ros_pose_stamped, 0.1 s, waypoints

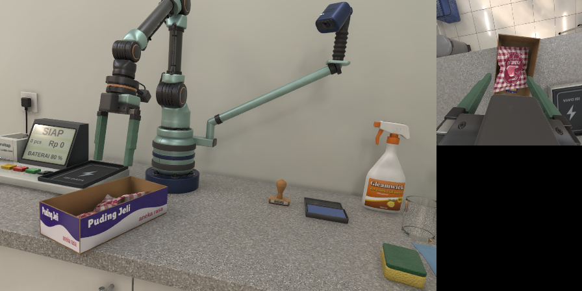R 331 -10 159, 19 -1 -98, -25 -97 -4, 80. Camera 901 355 326, -96 -22 -19, -24 97 8
pose: {position: {x: 0.3308, y: -0.0102, z: 0.1592}, orientation: {x: -0.987, y: 0.130, z: -0.094, w: 0.009}}
gripper: {position: 0.0800}

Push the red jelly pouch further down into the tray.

pose: {position: {x: 0.3206, y: -0.0102, z: 0.1955}, orientation: {x: -0.987, y: 0.129, z: -0.093, w: 0.010}}
